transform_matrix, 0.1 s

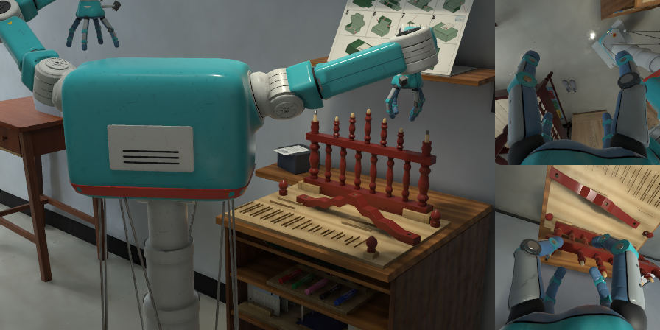R 348 -601 328, 1 5 -100, 87 48 3, 60, tips 0 -36 123, 36 0 123, 0 37 123, -36 0 123. L 439 312 505, 0 0 -100, 0 -100 0, 126, tips 0 73 123, 73 0 123, 0 -73 123, -73 0 123. Base. Camera -1501 -368 746, 95 11 -30, 11 -99 -1
right matrix: -0.484 0.875 0.010 0.348 0.874 0.483 0.049 -0.601 0.038 0.032 -0.999 0.328; gripper: 0.060; thumb: 0.000 -0.036 0.123; index: 0.036 0.000 0.123; middle: 0.000 0.037 0.123; ring: -0.036 0.000 0.123
left matrix: 1.000 -0.001 -0.002 0.439 -0.001 -1.000 -0.001 0.312 -0.002 0.001 -1.000 0.505; gripper: 0.126; thumb: 0.000 0.073 0.123; index: 0.073 0.000 0.123; middle: 0.000 -0.073 0.123; ring: -0.073 0.000 0.123
base: 0.000 0.000 0.000

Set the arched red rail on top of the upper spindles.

right matrix: -0.615 0.788 0.007 0.338 0.788 0.614 0.042 -0.553 0.029 0.031 -0.999 0.328; middle: 0.000 0.037 0.124
left matrix: 1.000 -0.001 -0.003 0.439 -0.001 -1.000 -0.002 0.312 -0.003 0.002 -1.000 0.505
